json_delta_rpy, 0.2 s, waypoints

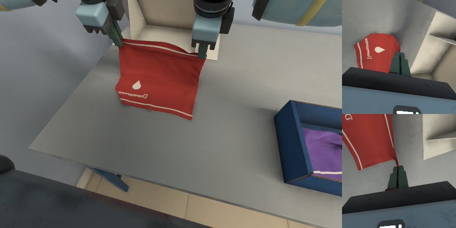R 598 27 123, 28 0 -96, 96 1 28, 2. L 595 258 124, 28 0 -96, 96 1 28, 2. Base. Head 14 55. Camera 229 18 362, 56 14 -82, 24 -97 0

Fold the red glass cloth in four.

{"right": {"position": {"x": -5.5, "y": 0.8, "z": -2.0}, "rotation": {"roll": -0.4, "pitch": -0.6, "yaw": 0.0}, "grip": 0.00}, "left": {"position": {"x": -4.5, "y": 0.9, "z": -2.0}, "rotation": {"roll": 0.1, "pitch": -0.5, "yaw": 0.0}, "grip": 0.00}, "base": {"forward": 0.0, "left": -0.1, "turn_left": 0.0}}
